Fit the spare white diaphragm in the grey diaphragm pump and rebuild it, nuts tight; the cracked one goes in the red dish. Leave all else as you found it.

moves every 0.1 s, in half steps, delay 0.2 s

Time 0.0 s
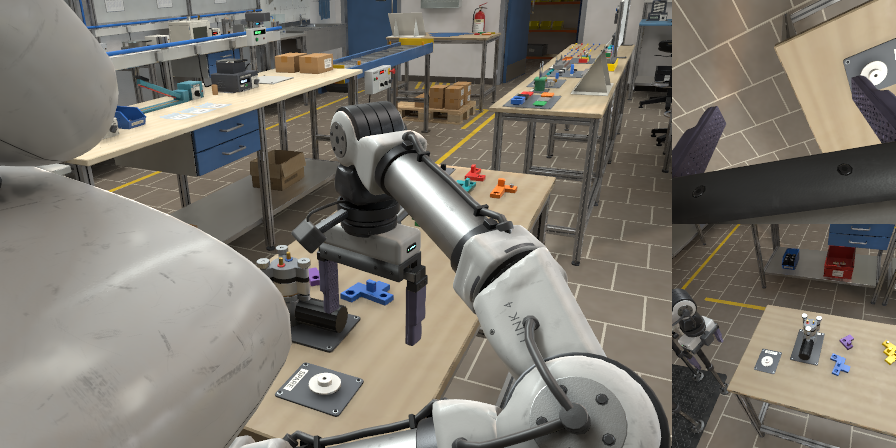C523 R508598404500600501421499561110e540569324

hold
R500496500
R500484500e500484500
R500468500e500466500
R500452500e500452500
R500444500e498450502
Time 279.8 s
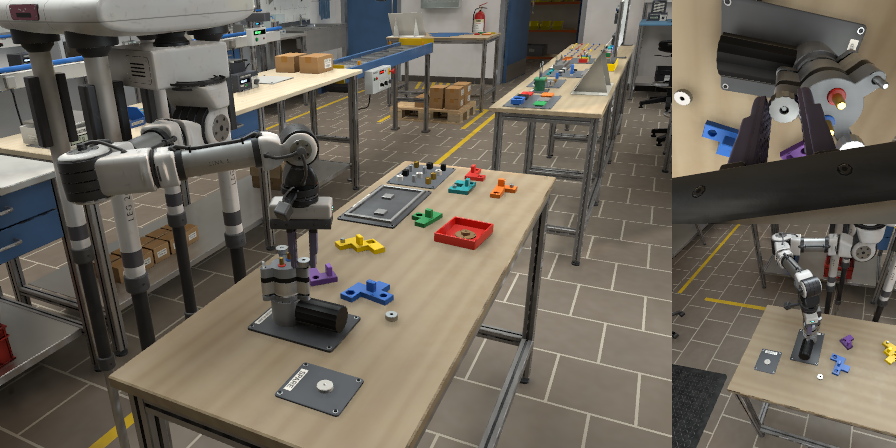C523 R482625500499600501401499516024e392574490

R502500502500628498500
R502500502500628498500e496476504
R502500500498628498500
R502500500498628500500
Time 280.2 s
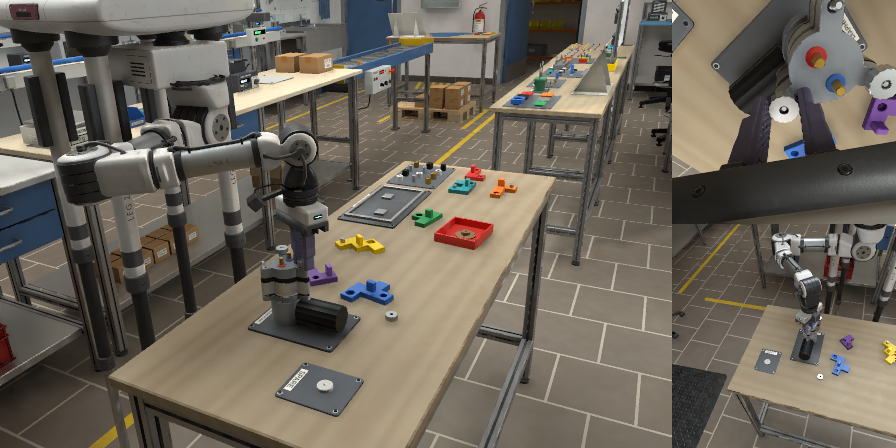C523 R482625500500600501451499587024e392575490

R502500500498628500500e502482500
R502500500498628500500
R502500500498628500500e500482500
R502500500498628498500
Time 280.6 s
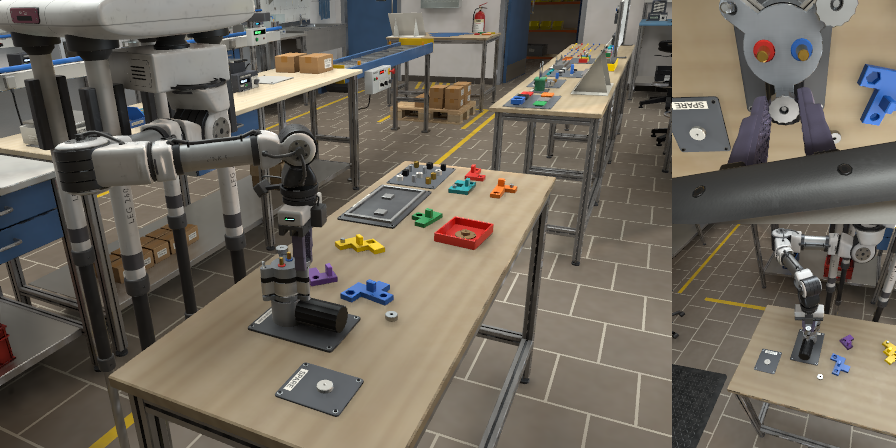C523 R482625500500600500537500593024e392570490

R502500500498628498500e498484502
R502500500498628500500
R502500500498628500500e502484500
R502500500498628500500e502484500
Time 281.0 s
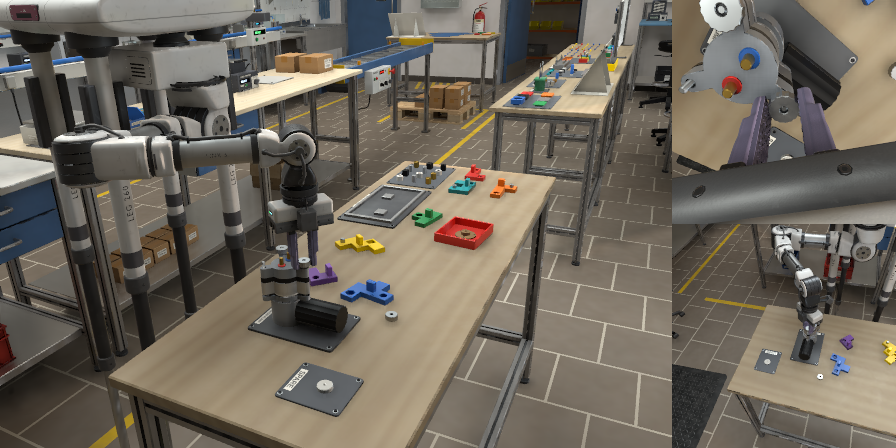C523 R482625500501600500596500529024e391567490

R500500500498628498500e500482502
R500500500498628498500e500478504
R500500500498620498510
R500500500500580500506
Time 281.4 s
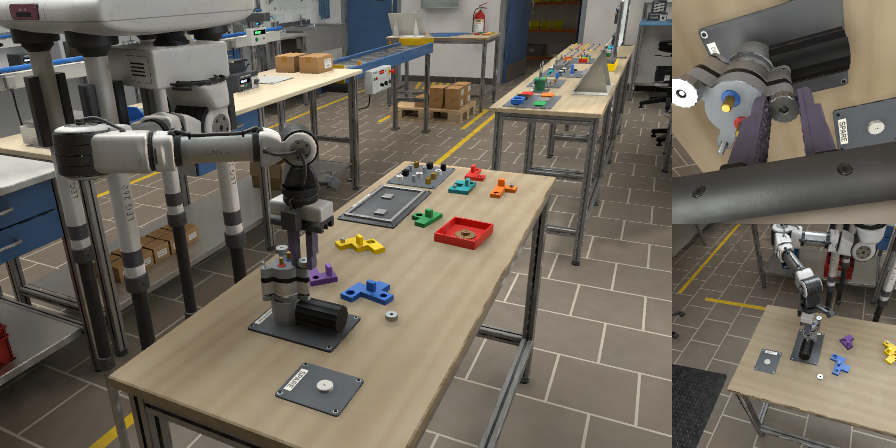C523 R482625500500600499582500443024e392564490

hold
hold
hold
hold
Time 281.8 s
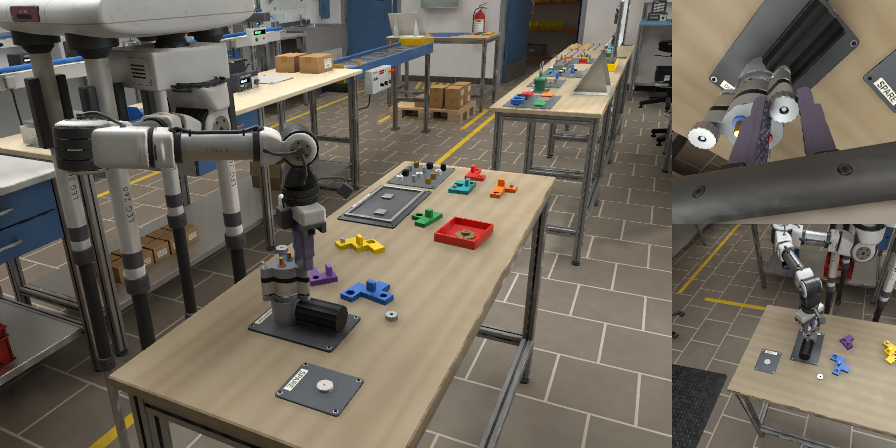C523 R482625500500600500548500412029e392562491

R500500500500492500500
R500500500500452500500
R500500500500410500500e498512498
R500500500500384500500
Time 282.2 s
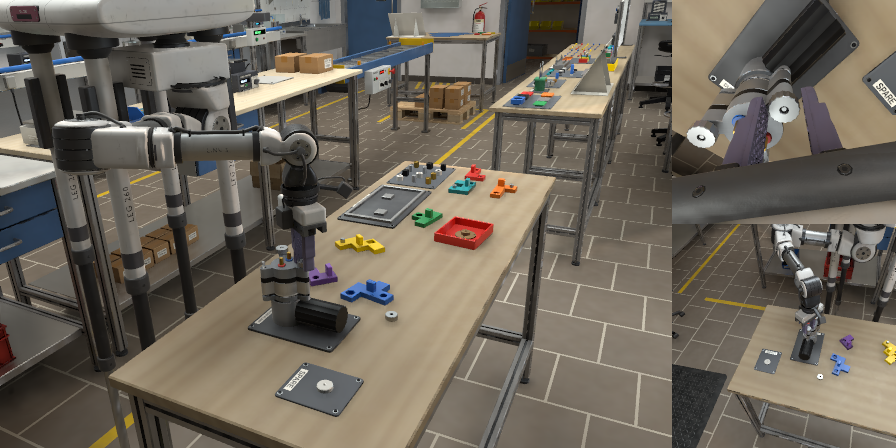C523 R482625500500600500552500415030e392562491

R500500500500378500500e498510500
R500500500502378500500
R502500500502378500500
R502500500502378500500e500514498
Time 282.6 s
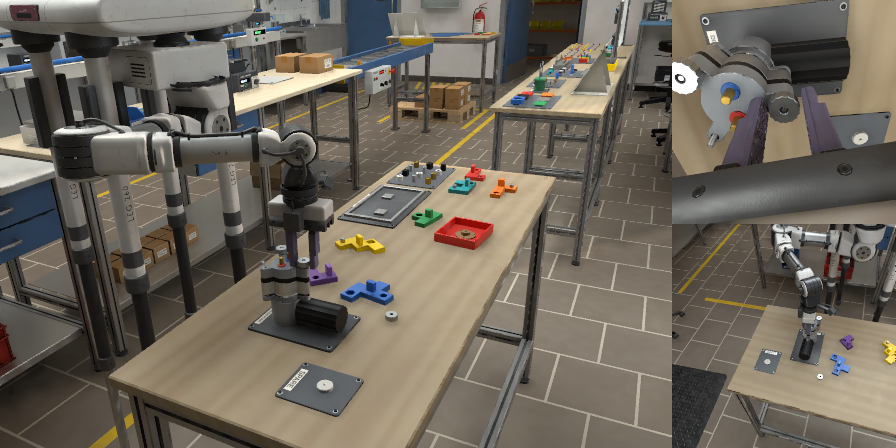C523 R482625500501600499597499478030e392565490

R500500500500378502500
R500500500500378500500
R500500500502378500500e500510500
R500500500502378500500
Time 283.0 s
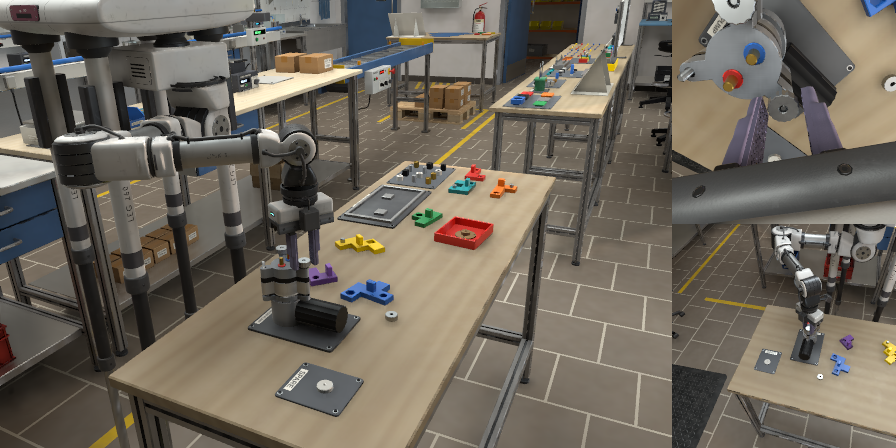C523 R482625500501600500581500559030e391568490

R500500500500378500500
R500500502500378500500e502512498
R500500500500378500500
R500500500500378500500e502502500
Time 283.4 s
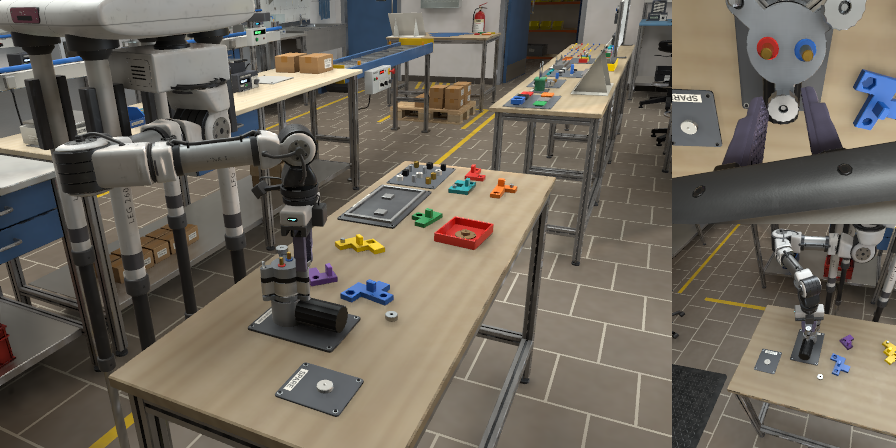C523 R482625500501600501508499600030e391571490

R500502500502378500500
R498500500500378502500e504508498
R498498500500378500500
R500500500500378500500e502506498
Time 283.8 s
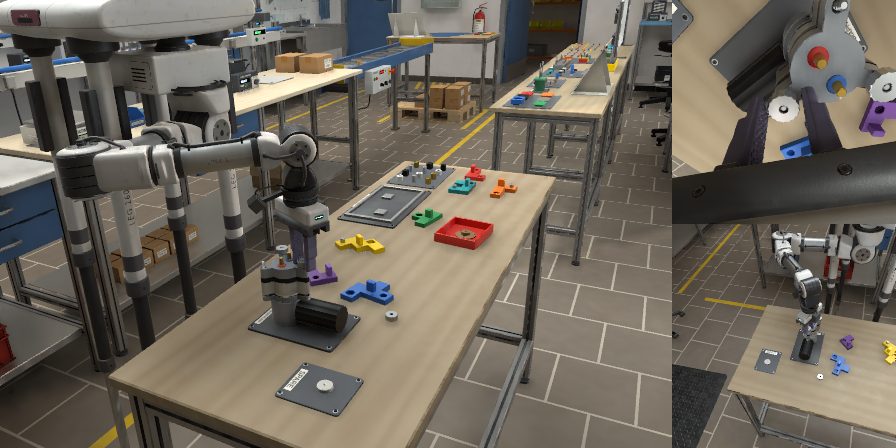C523 R482625500500600501430499572030e392573490

R500504500502378500500
R500500498500378502500e504502498
R500500500500386500489
R500498500500426500500
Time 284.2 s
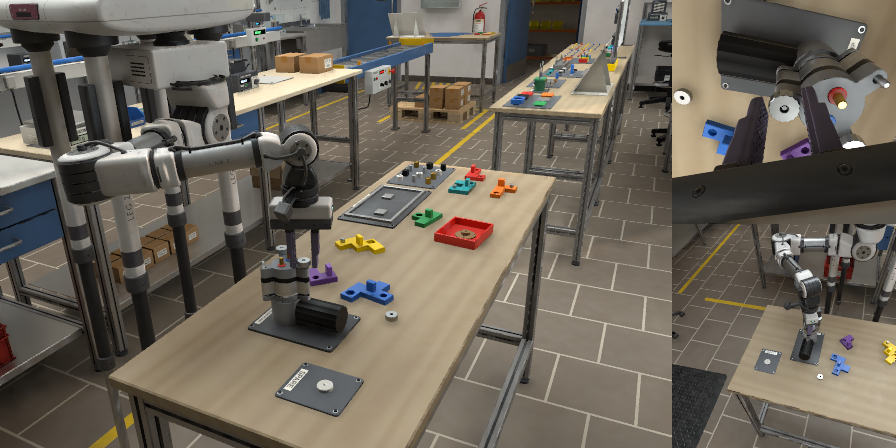C523 R482625500500600501400500494030e392575490

R500500500502470500500
R500500500500494500500
hold
hold
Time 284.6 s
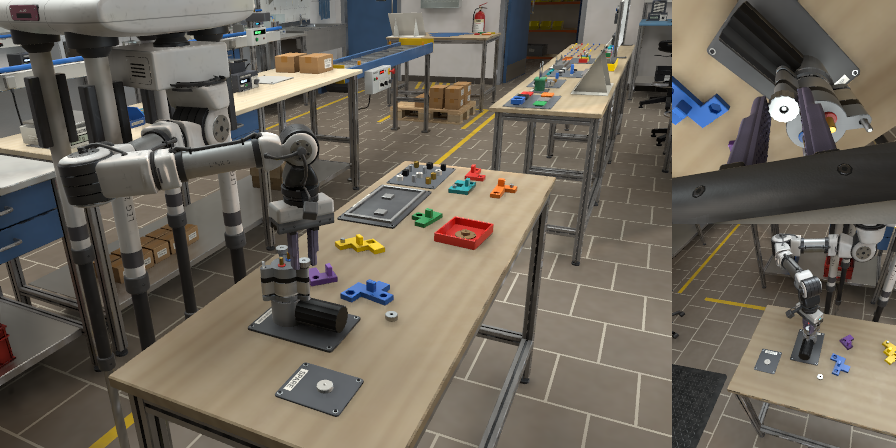C523 R482625500499600500412499452025e393575490

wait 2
R500500500500548500500e500492500
R500500500500596500500
R500500500500620500500e498492500
R500500500498622500500
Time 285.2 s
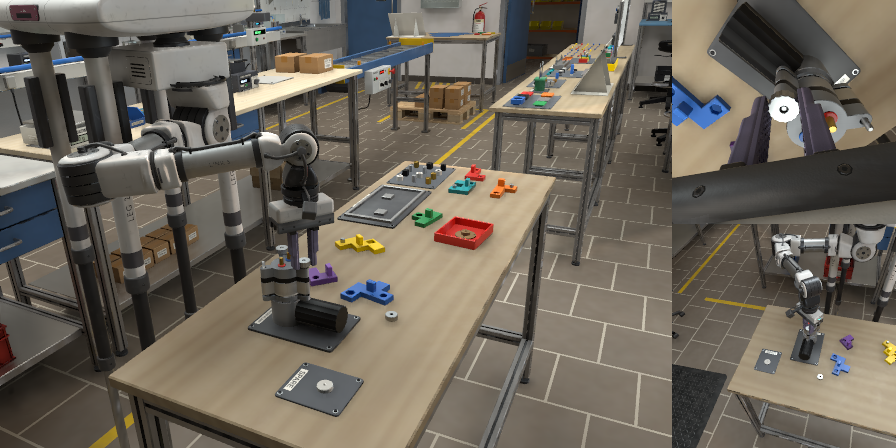C523 R482625500499600500408499461024e393575490

R500500500498622500500
R500500500498622500500
R500500500498622500500
R500500500498622500500
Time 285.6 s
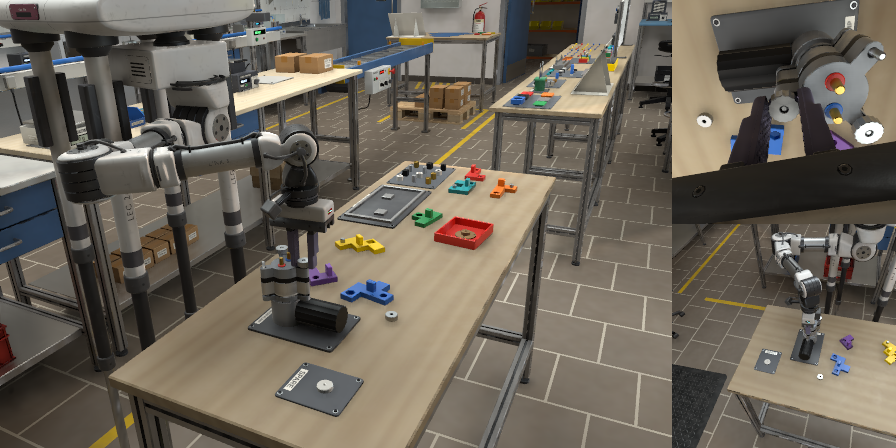C523 R482625500500600501415499553024e392574490

R500500500498622498500e496472504
R500500500498624498500
R500500500498624500500e498476500
R500500500500622500500
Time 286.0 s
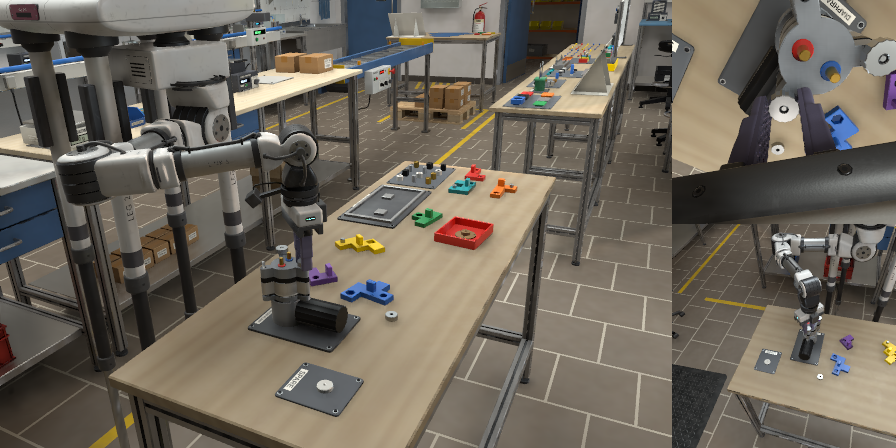C523 R482625500500600501474499597024e392573490

R500500500498622500500e500484500
R502500500498622500500
R500500500500622500500e500480502
R500500500500622500500
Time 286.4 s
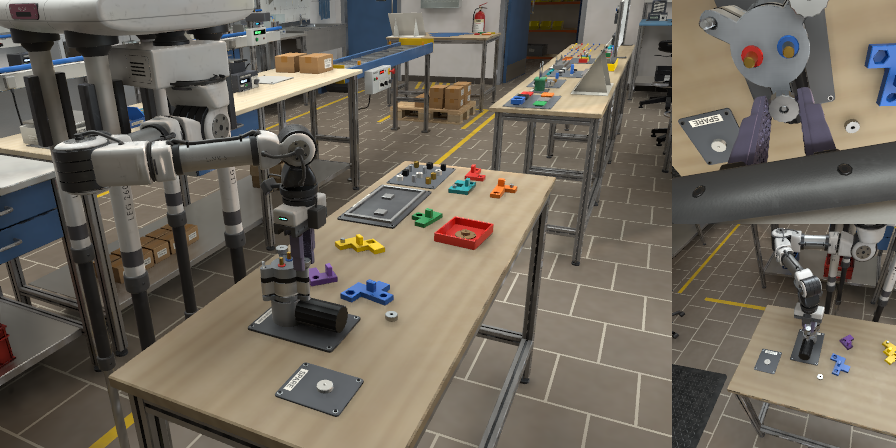C523 R482625500501600500556499583024e391570490

R500500500498622500500
R500500500498622500500e502482502
R502500500498622500500
R502500500498614500500
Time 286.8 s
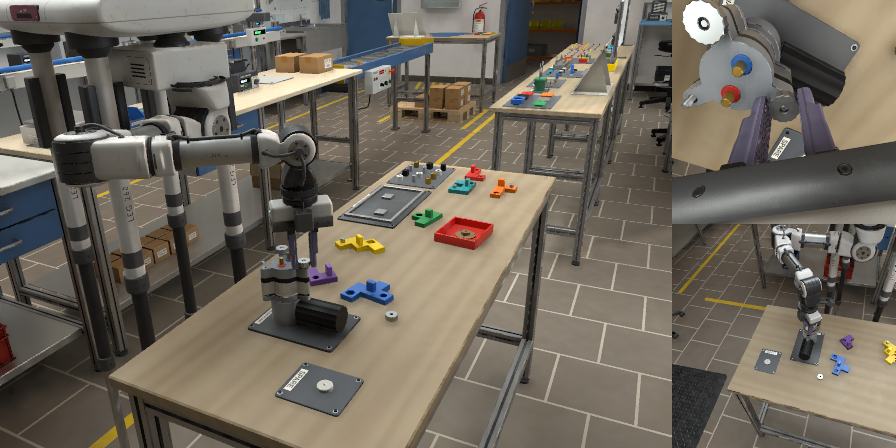C523 R482625500501600500599500511024e391567490

R502500500498574500500
R502500500500532498500
R502500500500506498500
hold
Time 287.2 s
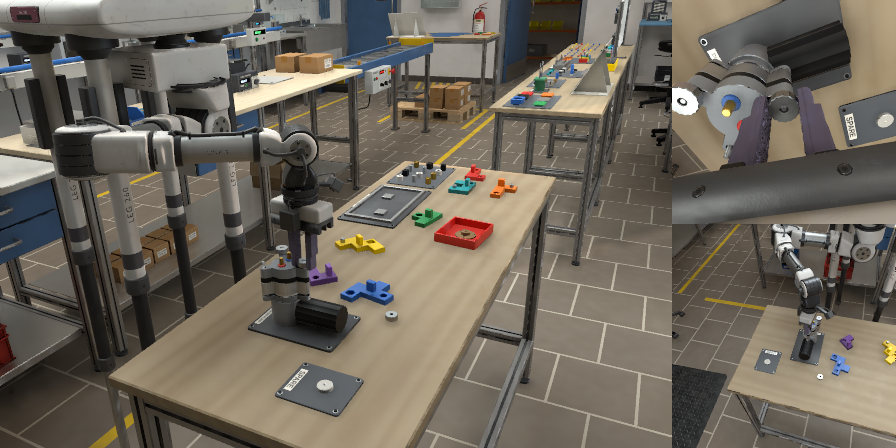C523 R482626500500600499581500442024e392564490

R502500500500498500510
R502500500500498500509
hold
hold
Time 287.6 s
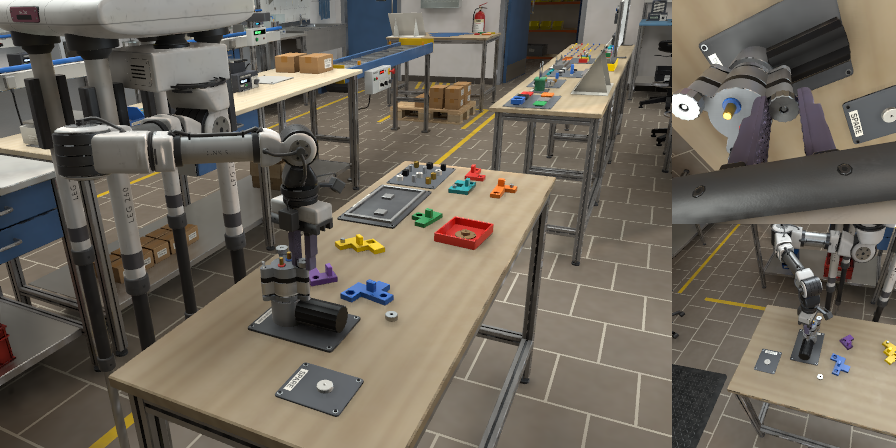C523 R482626500500600500580500440024e392564491

R500496500
R498480500
R500462500500498500500e498478502
R508450500500486500500e506474500
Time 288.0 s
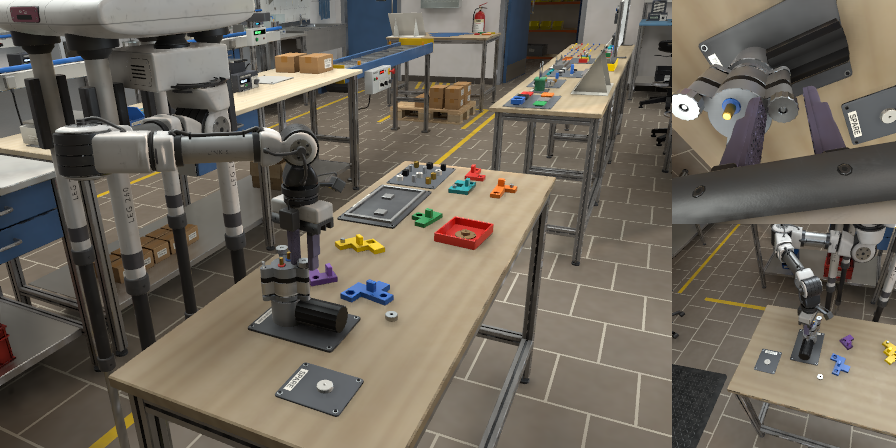C523 R482625500500600500580500440033e392564490

R518450502500468500500e518476498
R536472503500450500500
R554498503500434500500
R564526505502420500500
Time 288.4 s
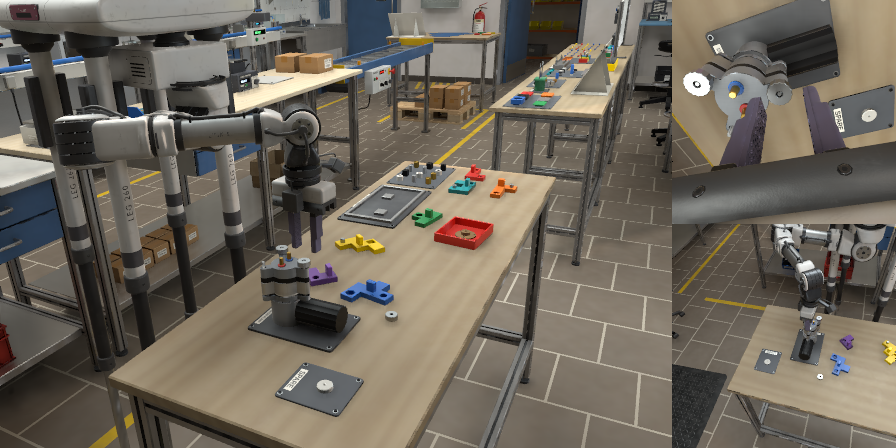C523 R484615500500600499588499452033e393560491

R566540505502408500500e566534481
R564546505500402500500e564532485
R560546503500400500500e560530489
R556548505500400500500e560532493
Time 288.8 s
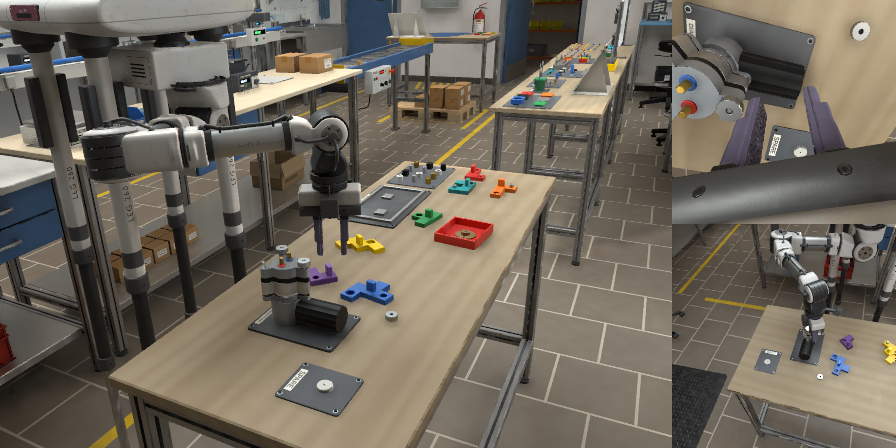C523 R497620501501600500600499509033e406565487

R554550503500400500500e554532495
R556552505500400500500e556532497
R556554505500400500500e556530499
R556556505502406500500
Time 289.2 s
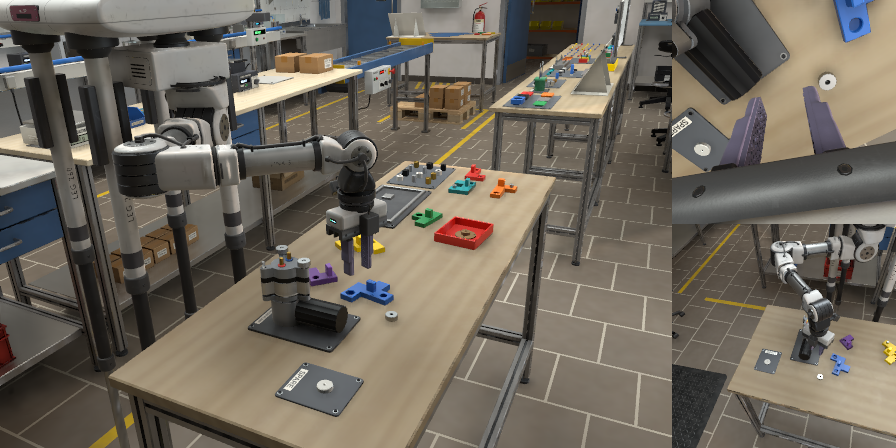C523 R509631501500600500570500571033e418571485

R554554503502414500500e556530505
R546548503500434498500e546520505
R536536503500454498500
R518522502500476500500
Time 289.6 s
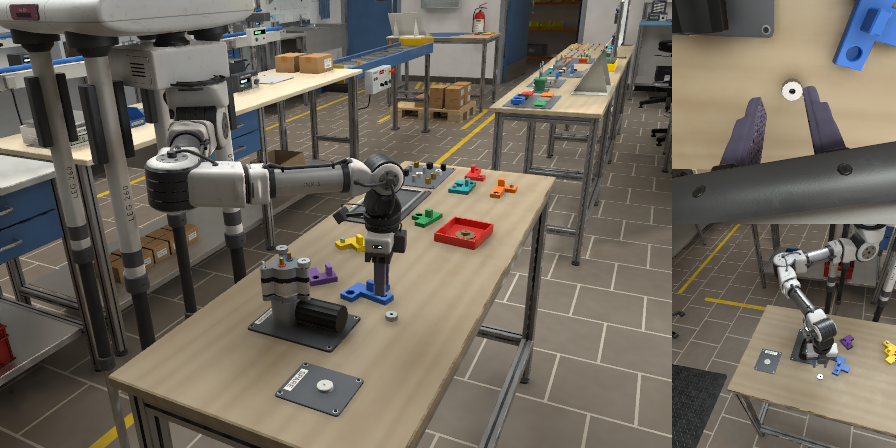C523 R520641502500600501514499599033e430577485

R508506500500490500500
hold
hold
R500516500
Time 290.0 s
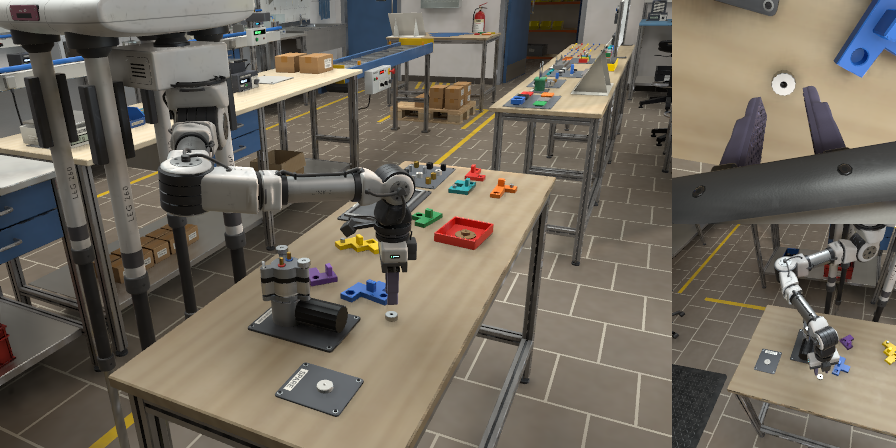C523 R524646503500600501498499600033e435579486

R500536500
R500548500
R500546500
R500538502
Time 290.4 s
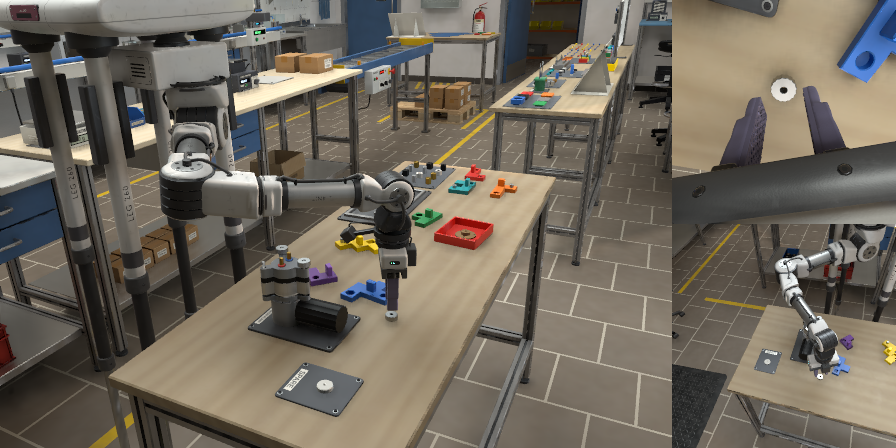C523 R524650503500600501499499600033e435581486

R500528502498500500485
R500514500
hold
hold
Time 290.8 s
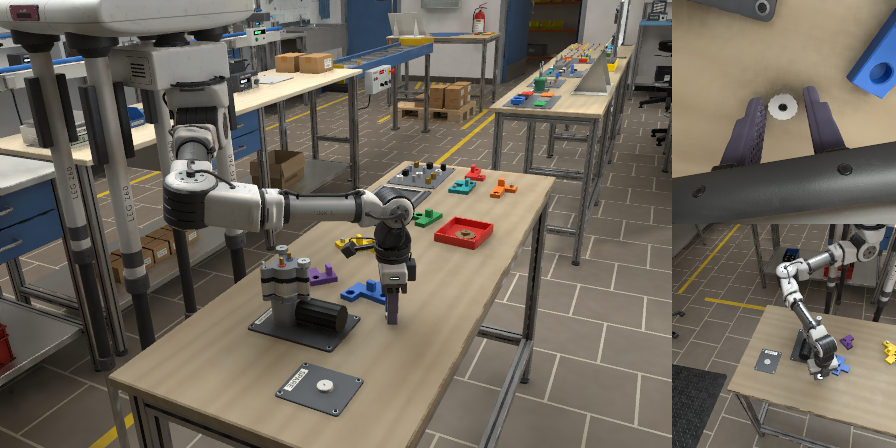C523 R524657503500600500499500600033e435586487

R500500500
hold
hold
R500500500500500500494
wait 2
R498476500500490500500e500482498
R494448500500476500500e490462494
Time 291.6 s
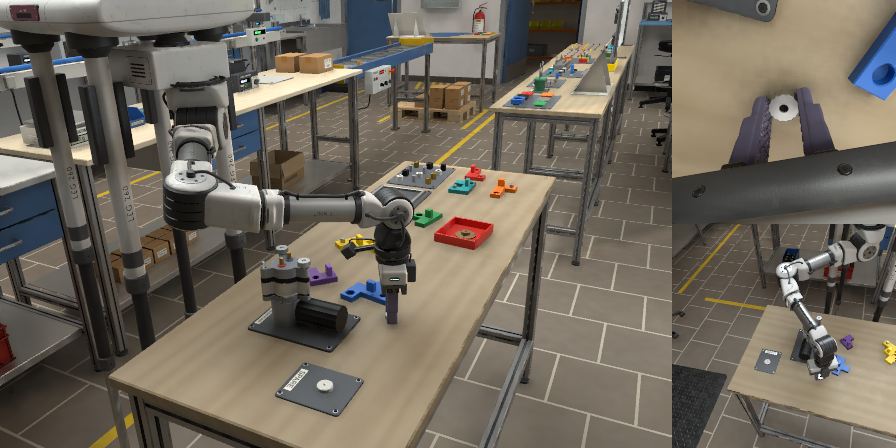C523 R524657503500600500499500600023e435586487

R480416498502452500500e478446492
R464400499502430500500
R444396497502414500500
R430406497500406500500
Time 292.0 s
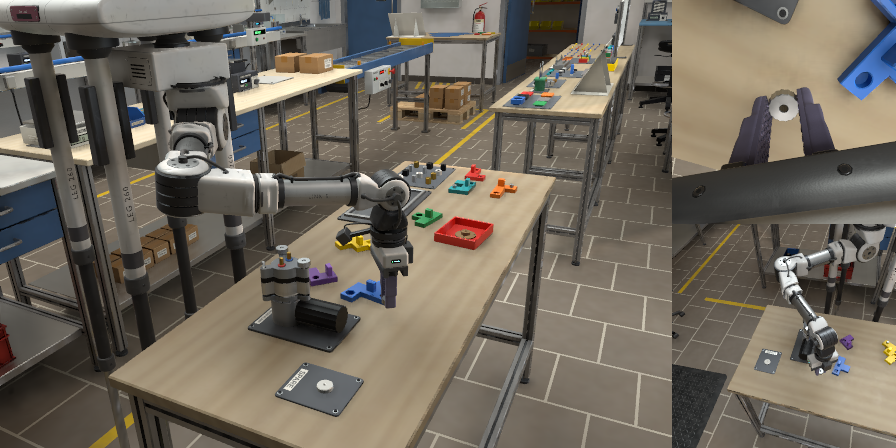C523 R521645502500600500475500597023e433580486

R422420495500402502500e422460499
R416432495502400502500e416468503
R412442495502400502500e410478507
R406448496502402502500e410484513
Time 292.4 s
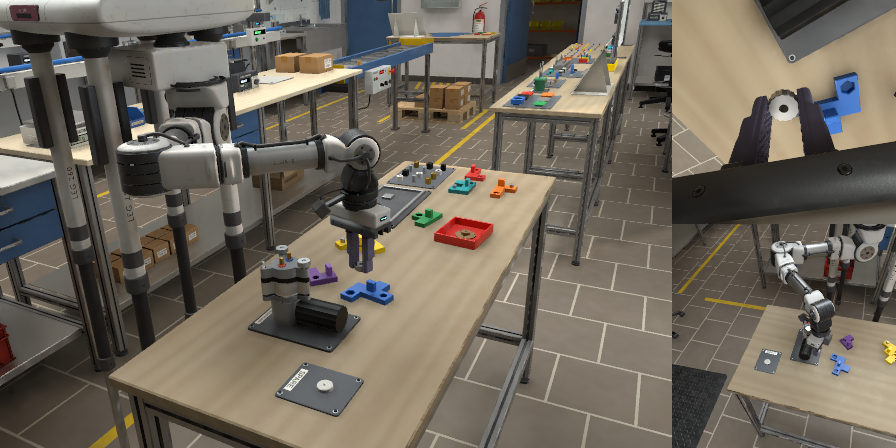C523 R507627502501600500421501561023e419570485

R402456498502402502500e402494518
R396462496502400500500e396504526
R388470496502402500500e389514534
R384482496500408500500e383498548
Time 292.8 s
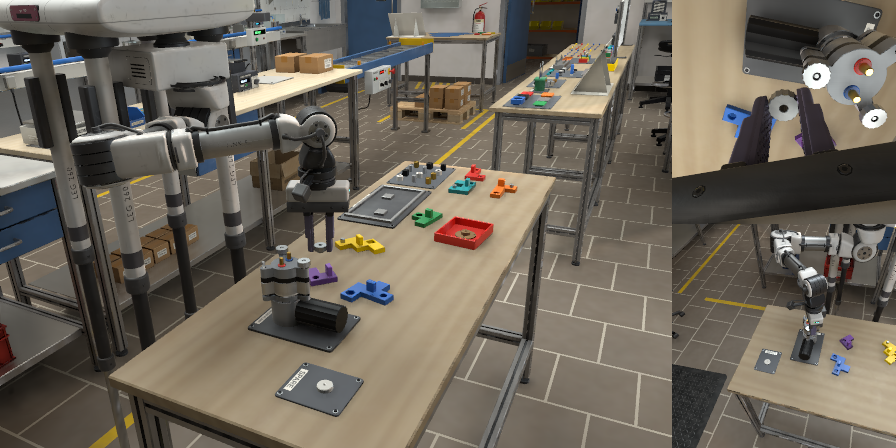C523 R487617501500600501400500496023e401567488

R398502498500426502500e397486550
R424522497500446502500e423502541
R458534499502468502500e458516523
R484540498500486500500
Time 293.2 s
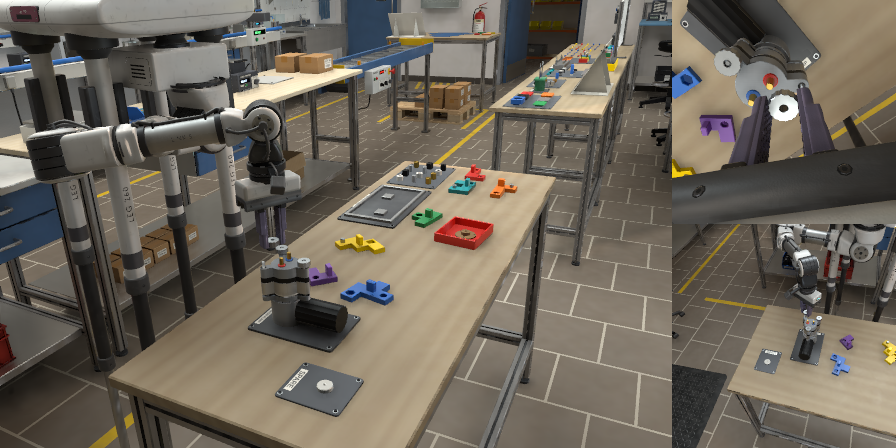C523 R466615501500600500419500442023e378567496

R498526500500496500500
hold
hold
hold
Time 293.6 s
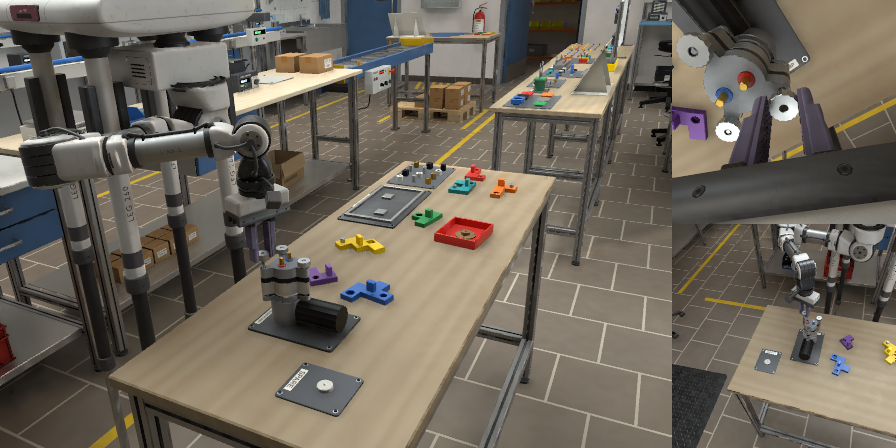C523 R462621500500600500425500434023e372570500

R500502498
R500508498
R500512500
R500512500
R500512500
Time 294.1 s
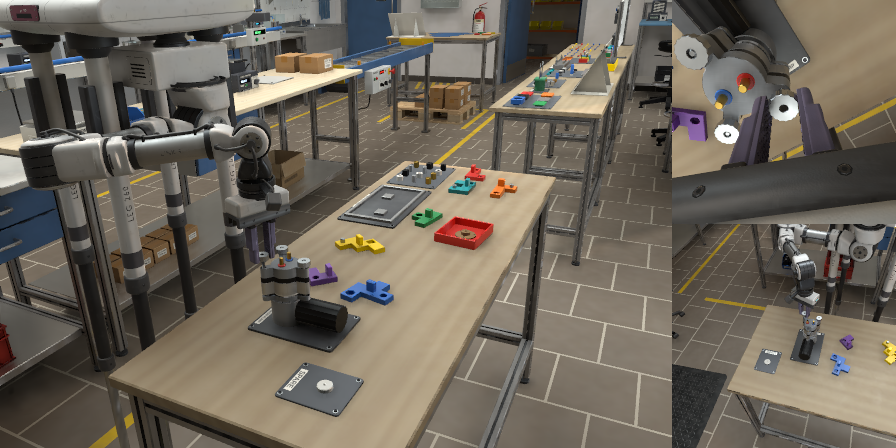C523 R462622500500600500425500434023e372571500

R500512500
R500510500
R500512500
R500516500
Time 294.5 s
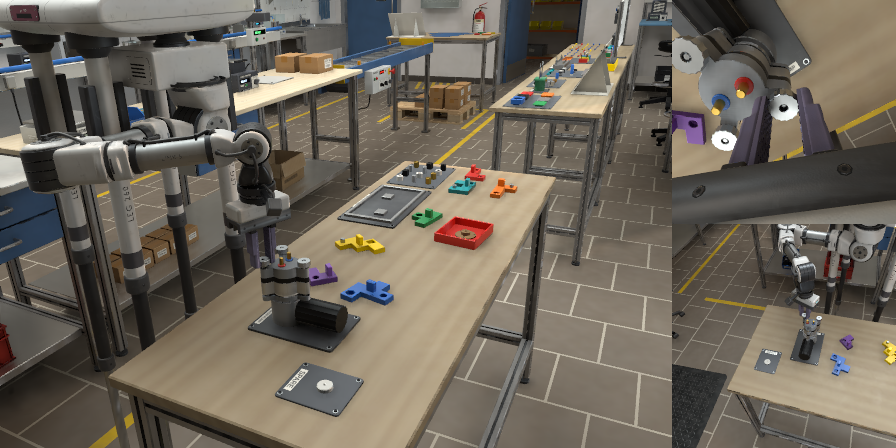C523 R462624500500600500425500434023e372572499

R500500500
hold
hold
hold
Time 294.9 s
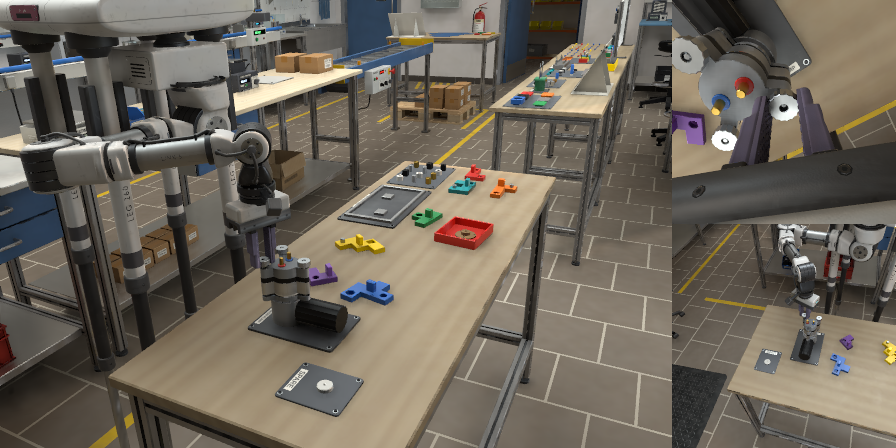C523 R462624500500600500425500434023e372573499

hold
hold
R500500500500550500507
R500500500498600500500e502490500
R502500500498626500500e502480500
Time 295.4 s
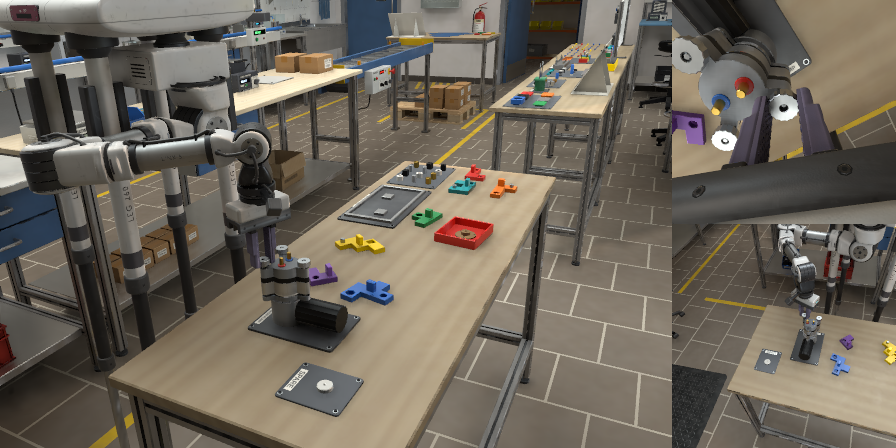C523 R462624500500600500425500434023e372573500

R502500500498626500500
R502500500498628500500e502482500
R502500500498628500500
R502500500498628500500e498476502
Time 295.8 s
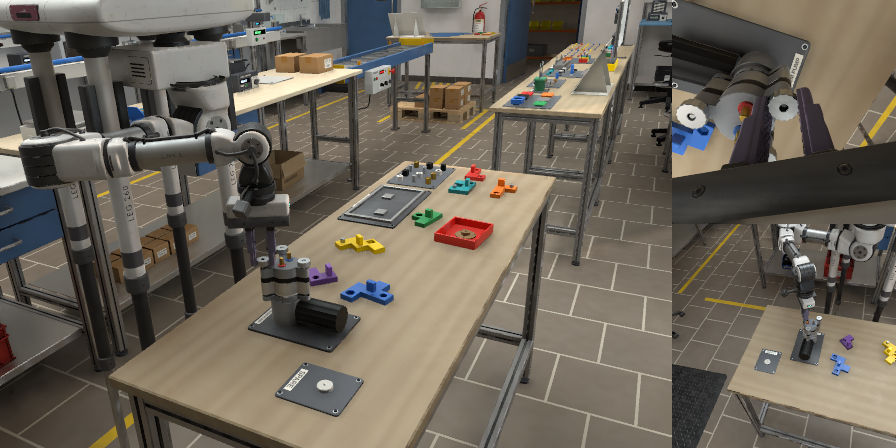C523 R462624500500600500400500505023e372570500

R502500500500628500500
R502500500500628500500
R502500500498628500500e498478502
R502500500498628500500
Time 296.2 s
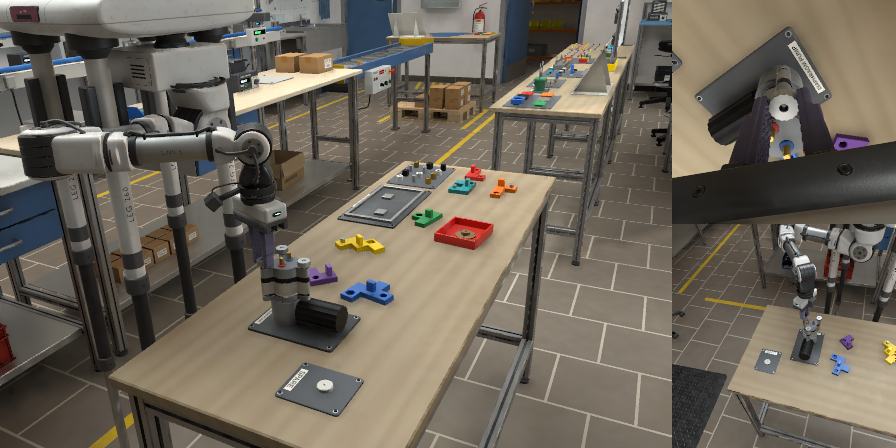C523 R462624500500600500441500581023e372566500

R502500500498628500500e500476502
R502500500498628500500
R502500500498628500500e500478502
R502500500498628500500e500474504
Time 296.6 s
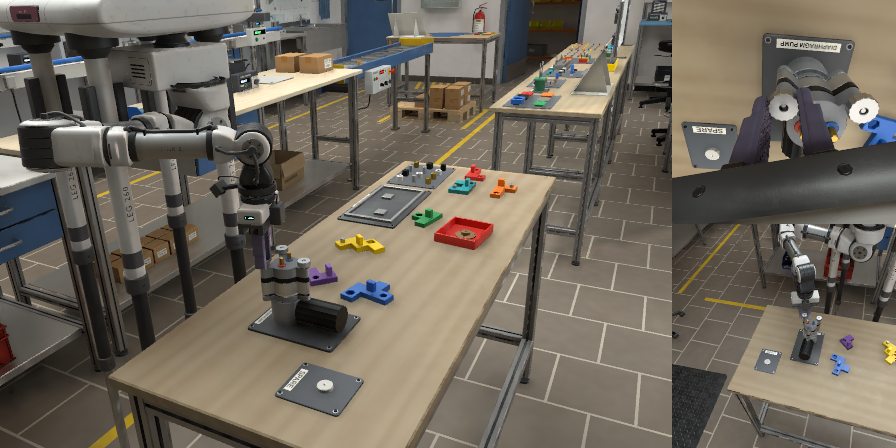C523 R462624500500600500527500596023e372562500

R502500498498628498500
R502500498498628498500e502474506
R502500498498628500500
R502500500498628500500e504468506
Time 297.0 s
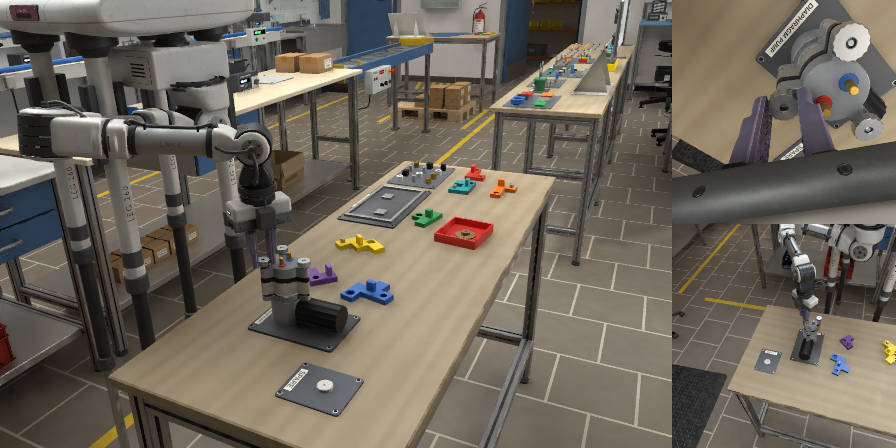C523 R462624500500600500592500539023e372558501

R502500500498628500500
R502500500496628500500e504468506
R502500500498620500510
R502500500498580498508e504476506
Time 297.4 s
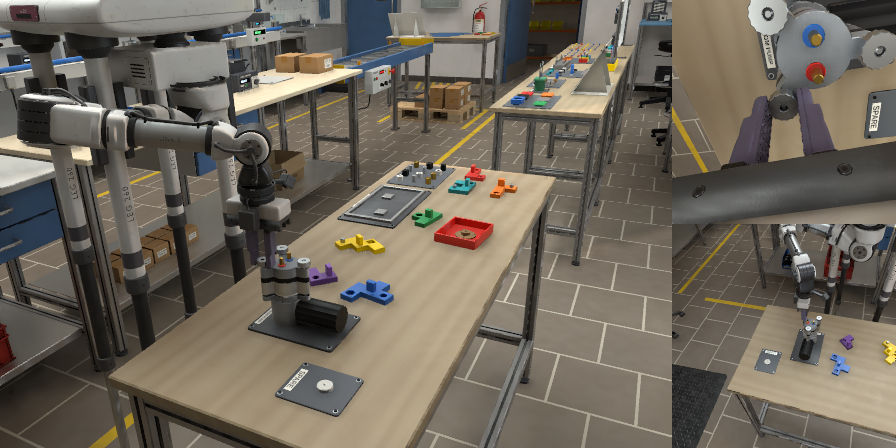C523 R462624500500600500588500452023e373552502

hold
R502500498
R500500498500500500500
hold
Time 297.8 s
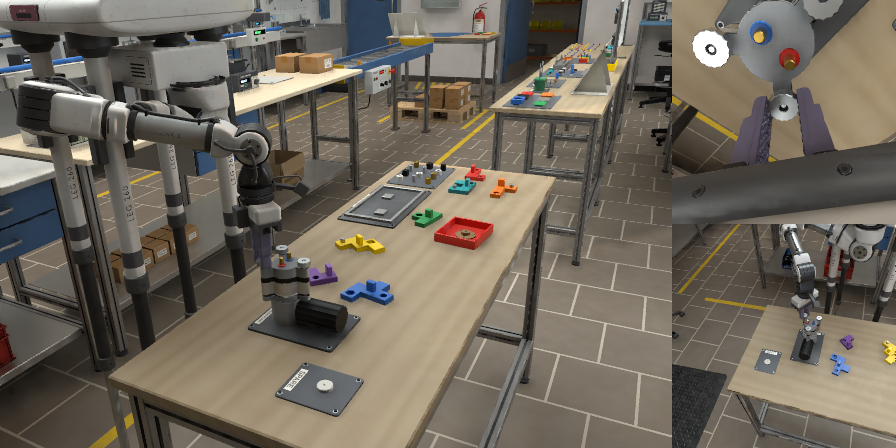C523 R462624500500600500547500412028e374548503

R500500500500492500500
R500500500500450500500
R500500500500404500500
R500502502500378500500e496528494
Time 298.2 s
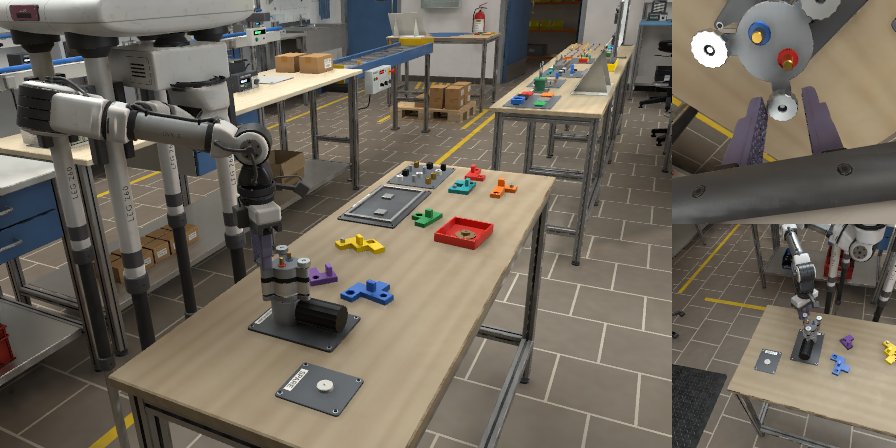C523 R462624500500600500549500413031e373548503

R500502502502372500500
R500500500502370502500
R502500500500372500500e502528494
R502500500500372500500
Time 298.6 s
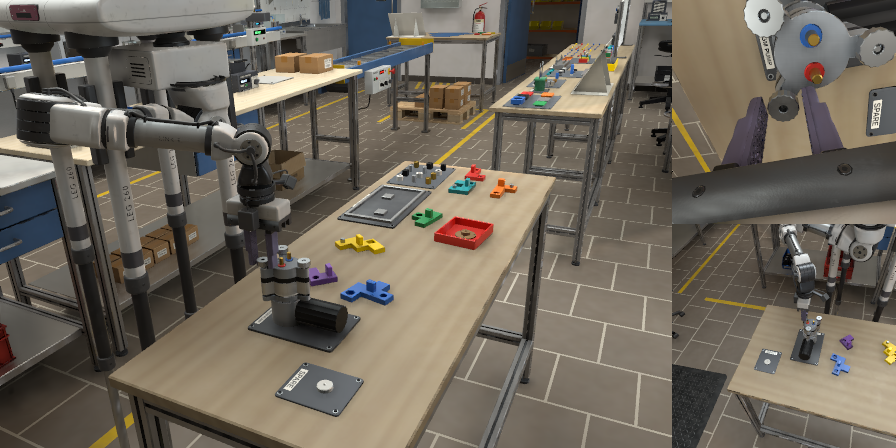C523 R462625500501600500595499470031e372554502

R500500502502372500500e500522496
R498500500502372502500
R500500500500372500500e500516498
R500502500500372500500
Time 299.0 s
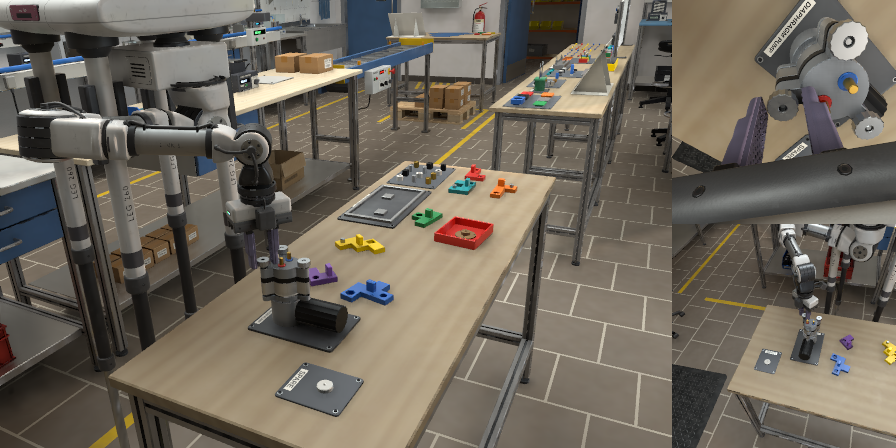C523 R463625500500600500583499556031e372559501

R500500500500372500500
R500500500502372500500e504522496
R500500500502372500500
R500500500500372500500e502514498
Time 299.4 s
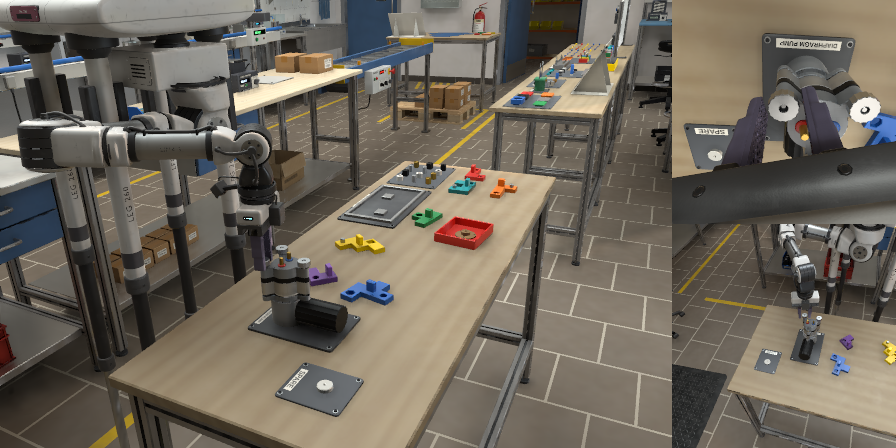C523 R463625500500600500507500600031e372564500

R500500500500372500500
R500500500500372500500e504512498
R500500500500372500500
R498500500500372500500
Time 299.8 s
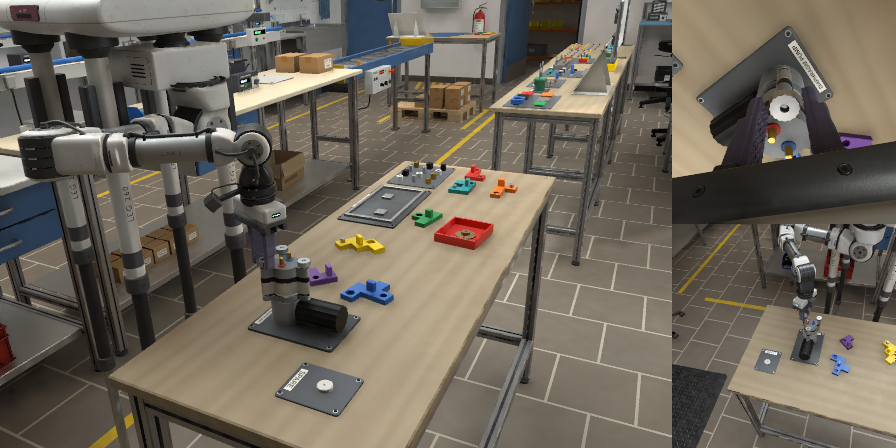C523 R463625500500600500427500568031e372568500

R500500500502372502500e504514496
R500500500502372502500
R500502500500372500500e502508500
R500502500500372500500
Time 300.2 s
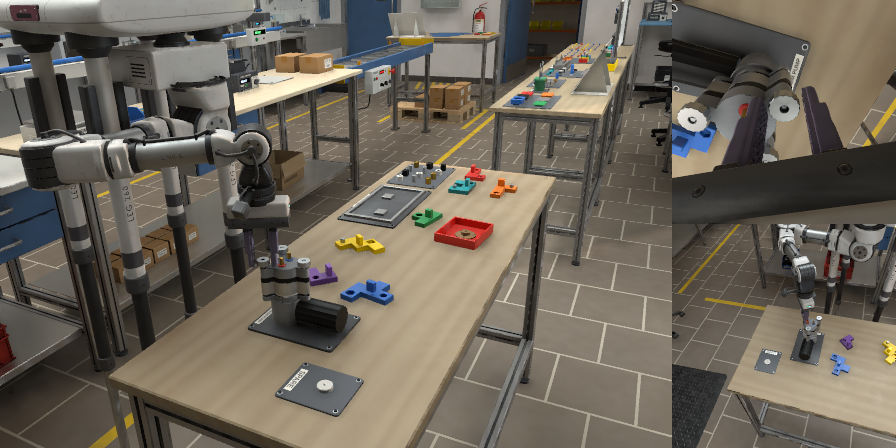C523 R462624500499600500403499474031e373571499

R500500500500380500489
R500498500502422500500e500508500
R500500500502468500500
hold
